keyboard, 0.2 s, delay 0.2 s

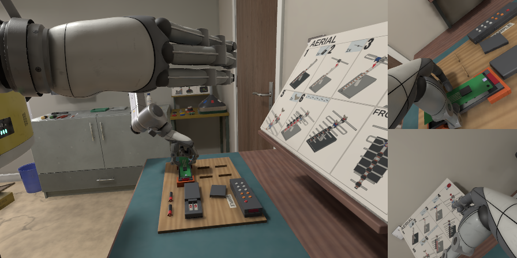R -14 -15 306, 49 14 86, 87 -1 -49, 104, tips 9 -10 133, 25 112 135, 7 113 135, -11 113 131. L -60 361 824, 0 100 0, -100 0 -9, 17, tips 16 -29 123, 17 -74 124, 7 -49 68, -11 -47 61. Base. Camera 410, -2 25 97, 100 6 0

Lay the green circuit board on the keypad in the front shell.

L> f6 w1 x15
